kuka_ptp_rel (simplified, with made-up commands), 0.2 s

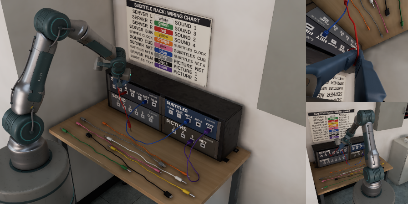R joints 19 22 111 -134 -37 106, 601 -78 294, 41 32 -86, -38 91 16, 0. Torso joints 232. Base. Camera -738 -980 1170, 76 40 -52, 46 -89 -1

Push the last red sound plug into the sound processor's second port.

PTP_REL {A1 -2.49, A2 0.19, A3 -1.06, A4 -1.08, A5 1.06, A6 3.79}
